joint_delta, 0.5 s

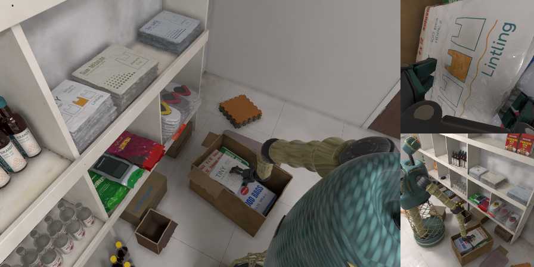R joints 37 27 1 37 -39 50 -62, 481 -636 248, 67 3 -74, -74 -3 -67, 112. Torso joints 708. Camera 273 349 1782, 31 -58 -76, -83 -55 8

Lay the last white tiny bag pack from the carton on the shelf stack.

R559522505608526611433501
